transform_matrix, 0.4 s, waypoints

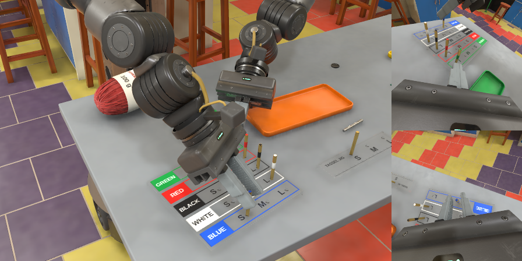R 827 -160 57, 55 39 -74, 58 -82 0, 20. L 655 -78 27, 60 -64 -49, -73 -68 0, 0. Camera 1177 -438 525, -70 37 -62, 47 88 -1
right matrix: 0.604 0.576 0.551 0.827 0.428 -0.818 0.386 -0.160 0.673 0.003 -0.740 0.057; gripper: 0.020
left matrix: 0.335 -0.730 0.595 0.655 -0.356 -0.683 -0.638 -0.078 0.872 0.002 -0.489 0.027; gripper: 0.000

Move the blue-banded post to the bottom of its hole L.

right matrix: 0.606 0.575 0.550 0.828 0.428 -0.818 0.385 -0.160 0.671 0.002 -0.741 0.055; gripper: 0.000
left matrix: 0.343 -0.731 0.590 0.655 -0.366 -0.682 -0.633 -0.078 0.865 0.001 -0.502 0.020
